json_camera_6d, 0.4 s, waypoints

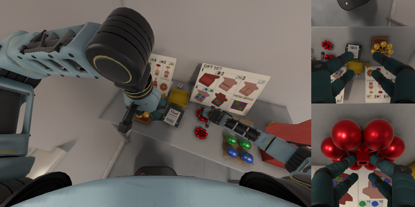R 372 60 760, 22 -5 97, -94 -27 20, 19, tips 19 -18 131, 19 17 132, -19 17 131, -19 -17 131. L -24 22 334, 7 40 91, -93 -29 20, 31, tips 18 23 131, 19 -24 131, -19 -24 131, -19 24 131. Base. Head 0 54. Camera 699, 0 -58 -81
{"right": {"position": [0.372, 0.060, 0.760], "rotation": [-0.252, 0.962, 0.109, -0.943, -0.269, 0.198], "gripper": 0.019, "thumb": [0.019, -0.018, 0.131], "index": [0.019, 0.017, 0.132], "middle": [-0.019, 0.017, 0.131], "ring": [-0.019, -0.017, 0.131]}, "left": {"position": [-0.024, 0.022, 0.334], "rotation": [-0.351, 0.866, -0.356, -0.934, -0.294, 0.205], "gripper": 0.031, "thumb": [0.018, 0.023, 0.131], "index": [0.019, -0.024, 0.131], "middle": [-0.019, -0.024, 0.131], "ring": [-0.019, 0.024, 0.131]}, "base": [0.000, 0.000, 0.000], "head": [0.000, 0.948]}

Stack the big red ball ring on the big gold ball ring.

{"right": {"position": [0.372, 0.060, 0.760], "rotation": [-0.252, 0.962, 0.109, -0.943, -0.269, 0.198], "gripper": 0.000, "thumb": [0.019, 0.002, 0.123], "index": [0.019, -0.013, 0.116], "middle": [-0.019, -0.013, 0.116], "ring": [-0.019, 0.013, 0.116]}, "left": {"position": [-0.009, 0.054, 0.329], "rotation": [-0.351, 0.864, -0.361, -0.933, -0.292, 0.208], "gripper": 0.031, "thumb": [0.018, 0.023, 0.132], "index": [0.019, -0.024, 0.131], "middle": [-0.019, -0.023, 0.131], "ring": [-0.019, 0.023, 0.130]}, "base": [0.000, 0.000, 0.000], "head": [-0.002, 0.948]}
